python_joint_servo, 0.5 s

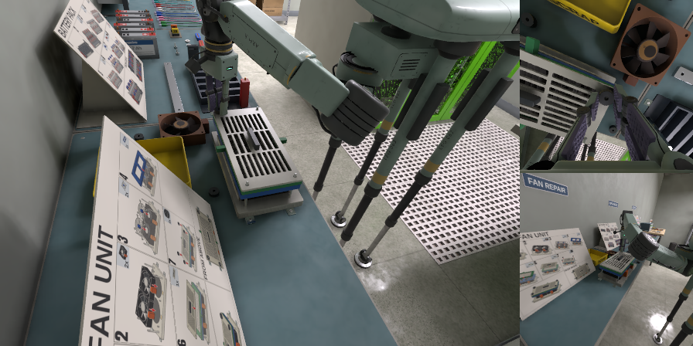R joints -57 108 65 110 63 106 -84, 630 -19 115, -1 0 -100, 39 -92 0, 23. Torso joints 566. Base. Camera 769 623 513, -29 -65 -70, -94 31 9
arm.servo_j([-0.992, 1.885, 1.141, 1.923, 1.106, 1.843, -1.471])
arm.gripper.move(0.023)
torso.move(0.566)
base.move(0.000, 0.000, 0.000)

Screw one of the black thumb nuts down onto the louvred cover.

arm.servo_j([-0.983, 1.872, 1.136, 1.923, 1.123, 1.850, -0.245])
arm.gripper.move(0.019)
